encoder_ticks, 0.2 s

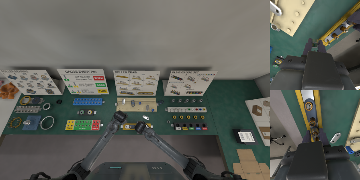R joints -12 16 -50 99 -3 -78 -35, 201 -37 48, 0 1 -100, 100 0 0, 32. L joints -17 11 -31 108 0 -87 -28, 270 101 100, 0 0 -100, -86 -50 0, 24. Torso joints 642. Base. Head 0 69. Camera 216 0 950, 36 0 -93, 0 -100 0
1909,2230,1477,3174,2008,1155,1653,32,1852,2170,1696,3273,2052,1053,1734,24,642,0,0,2048,2048,2829

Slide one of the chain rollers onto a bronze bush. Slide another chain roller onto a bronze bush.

1895,2238,1488,3235,2002,1108,1652,32,1853,2174,1684,3273,2056,1054,1743,17,642,0,0,2048,2048,2829
